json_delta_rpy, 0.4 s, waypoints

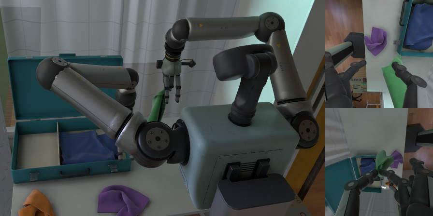R 507 56 570, 14 -3 -99, -99 0 -14, 1, tips 0 -11 144, 23 77 145, 0 8 145, -23 82 144. L 413 244 371, 1 -1 -100, 100 -3 1, 60, tips 0 40 145, 23 -103 129, 0 -38 147, -23 -102 130. Base. Camera -588 480 1320, 75 -29 -59, -27 -96 13

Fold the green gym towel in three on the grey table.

{"right": {"position": {"x": 0.2, "y": 1.7, "z": -0.2}, "rotation": {"roll": -0.1, "pitch": 0.0, "yaw": 0.0}, "grip": 0.00, "thumb": {"thumb_x": 0.0, "thumb_y": 10.2, "thumb_z": -4.7}, "index": {"index_x": 0.0, "index_y": -0.3, "index_z": 0.3}, "middle": {"middle_x": 0.0, "middle_y": -15.6, "middle_z": -7.6}, "ring": {"ring_x": 0.0, "ring_y": -0.3, "ring_z": 0.2}}, "left": {"position": {"x": 0.2, "y": 1.6, "z": -0.5}, "rotation": {"roll": -0.1, "pitch": 0.0, "yaw": 0.0}, "thumb": {"thumb_x": 0.0, "thumb_y": 0.2, "thumb_z": 0.0}, "index": {"index_x": 0.0, "index_y": 0.1, "index_z": 0.1}, "middle": {"middle_x": 0.0, "middle_y": -0.4, "middle_z": 0.0}, "ring": {"ring_x": 0.0, "ring_y": -1.8, "ring_z": -1.0}}}
